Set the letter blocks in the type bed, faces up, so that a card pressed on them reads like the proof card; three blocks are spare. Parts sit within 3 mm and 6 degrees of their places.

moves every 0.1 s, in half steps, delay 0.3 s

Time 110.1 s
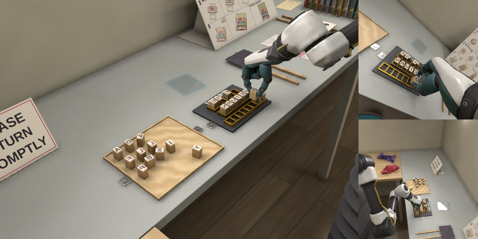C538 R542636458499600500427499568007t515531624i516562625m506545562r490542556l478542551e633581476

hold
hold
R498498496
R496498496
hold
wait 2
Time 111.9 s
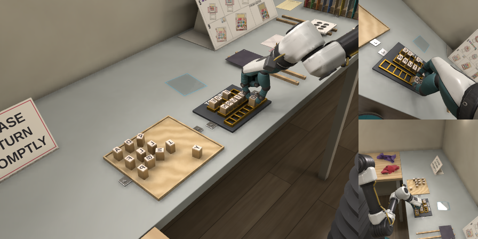C538 R541641458500600500427500569007t515531624i516561625m506545562r490543556l478542551e633583473

R498500498
R498504498
R498506498t501505499i501495499
R500504498t499500500i500499500
R500502498t500498500i500502500
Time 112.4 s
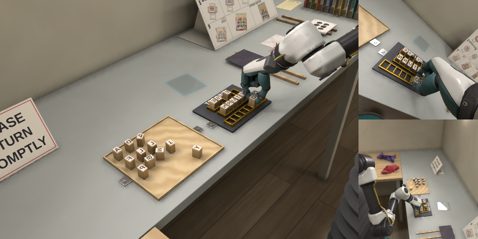C538 R541642458500600500427500569007t516531624i516562625m506545562r490543556l478542551e633583473

Rt500497500i500503500
R500496498
R498486496t500498500
R498476496t500499500i500502500m500500501
R496468496i500502500m500499504r500499502l500499501
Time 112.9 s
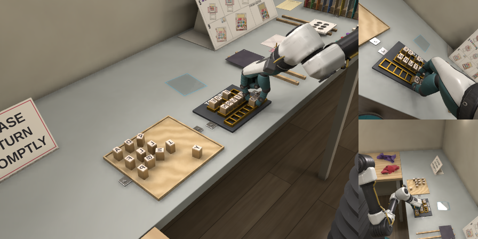C538 R542643458500600500427500569011t515529624i516563625m506545562r490543556l478542551e634583472

R489466489500496500500m500498507r500498506l501498505
R473472477500490500500t500499500m500498507r500499505l500499504
R448480457500482500500m500498504r500499503l501499506
R425490438500474500500i499500500m500499503r500498504
R410496425500468500500m500500502l501499504
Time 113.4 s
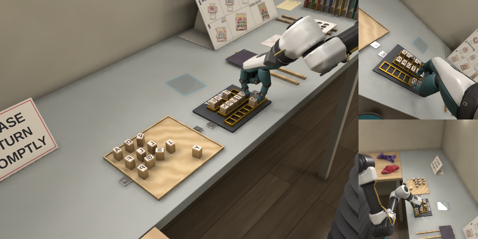C538 R540637457500600500426500568013t515527624i516567625m506544568r490541559l478540554e631582474

R402498419500466500500m500500502r500499503l500500502
R400498418500464500500m500500502r500500502
R400498416500464500500m500501502
R400496418500464500500r500501501
R400496418500464502500
